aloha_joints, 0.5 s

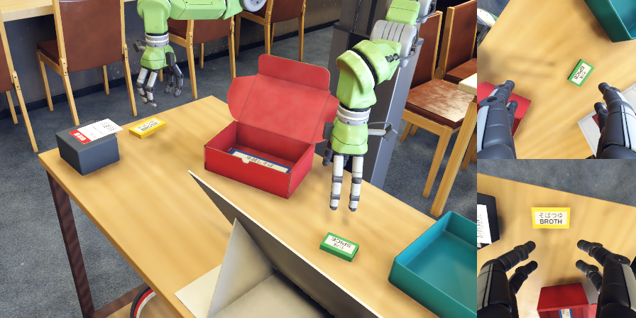R joints 0 16 48 35 138 123 -55, 604 -192 123, 0 1 -100, -98 -22 0, 65, tips 19 -40 146, 18 41 147, -18 40 146, -18 -41 147. L joints 21 7 48 50 131 134 -25, 533 374 126, 0 -1 -100, 70 71 -1, 126, tips 19 74 146, 18 -74 147, -18 -74 147, -18 74 147. Torso joints 760. Base. Camera 1193 782 672, -56 -61 -56, -75 66 4
[0.375, 0.125, 0.838, 0.876, 2.285, 2.331, -0.439, 1.00, 0.019, 0.074, 0.146, 0.018, -0.074, 0.147, -0.018, -0.074, 0.147, -0.018, 0.074, 0.147, -0.007, 0.282, 0.838, 0.607, 2.407, 2.142, -0.954, 0.51, 0.019, -0.040, 0.146, 0.018, 0.041, 0.147, -0.018, 0.040, 0.146, -0.018, -0.041, 0.147, 0.760, 0.000, 0.000, 0.000]

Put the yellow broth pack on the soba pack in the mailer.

[0.375, 0.125, 0.838, 0.876, 2.285, 2.331, -0.439, 1.00, 0.018, 0.074, 0.147, 0.018, -0.074, 0.147, -0.018, -0.074, 0.147, -0.018, 0.074, 0.146, 0.084, 0.318, 0.699, 0.604, 2.490, 1.978, -0.929, 0.51, 0.019, -0.040, 0.146, 0.018, 0.040, 0.146, -0.018, 0.040, 0.146, -0.018, -0.041, 0.146, 0.760, 0.000, 0.000, 0.000]
